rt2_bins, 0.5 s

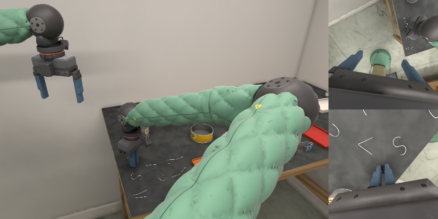R 750 -85 15, 0 0 -100, -97 26 0, 10. L 637 80 328, 0 0 -100, 0 -100 0, 110. Camera 83 -378 631, 85 22 -47, 25 -97 -1

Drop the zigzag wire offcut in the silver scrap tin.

0 128 128 128 128 129 128 251 128 128 128 128 128 128 0
